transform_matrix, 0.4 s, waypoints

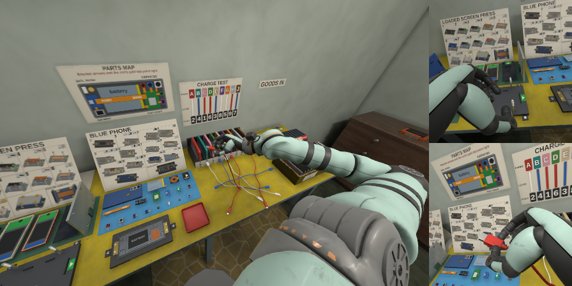R 362 -324 1130, 41 78 -47, 88 -47 0, 6, tips 15 26 91, 15 50 92, 5 38 53. L 374 289 1014, 2 -57 -82, -100 -4 0, 14, tips 14 -21 90, 14 -58 92, 5 -36 62. Base. Head -43 36. Camera 84 -60 1461, 56 -55 -61, -68 -73 4
right matrix: 0.221 0.885 0.410 0.362 0.417 -0.466 0.781 -0.324 0.882 -0.002 -0.472 1.130; gripper: 0.006; thumb: 0.015 0.026 0.091; index: 0.015 0.050 0.092; middle: 0.005 0.038 0.053
left matrix: 0.035 -0.999 0.021 0.374 -0.818 -0.041 -0.573 0.289 0.574 0.003 -0.819 1.014; gripper: 0.014; thumb: 0.014 -0.021 0.090; index: 0.014 -0.058 0.092; middle: 0.005 -0.036 0.062
base: 0.000 0.000 0.000
head: -0.749 0.622

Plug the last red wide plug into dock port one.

right matrix: 0.247 0.821 0.514 0.343 0.362 -0.570 0.737 -0.375 0.899 0.004 -0.438 1.190; gripper: 0.000; thumb: 0.017 0.043 0.081; index: 0.019 0.034 0.081; middle: 0.005 0.037 0.053
left matrix: 0.032 -0.999 0.026 0.375 -0.819 -0.041 -0.572 0.289 0.573 -0.004 -0.820 1.015; gripper: 0.015; middle: 0.005 -0.036 0.063
